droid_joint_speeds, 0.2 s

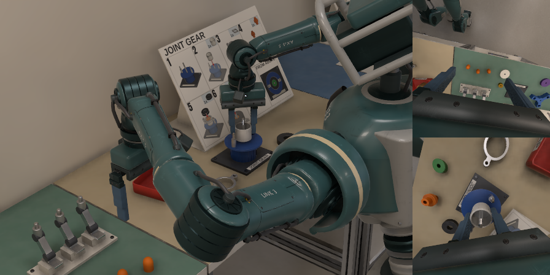R joints 104 33 -107 94 -78 80 -77, 486 -137 89, -1 0 -100, 70 71 0, 43. L joints 23 110 1 120 119 -102 29, 292 395 251, 0 0 -100, 0 100 0, 110. Torso joints 360. Base. Camera -476 1090 964, 58 -65 -50, -76 -65 -4

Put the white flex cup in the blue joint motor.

[-0.06, -0.01, -0.02, -0.02, -0.04, -0.04, -0.01, 0.70, -0.06, 0.01, 0.04, -0.01, 0.00, 0.02, 0.00, 0.00, 0.000, 0.000, 0.000, 0.00]
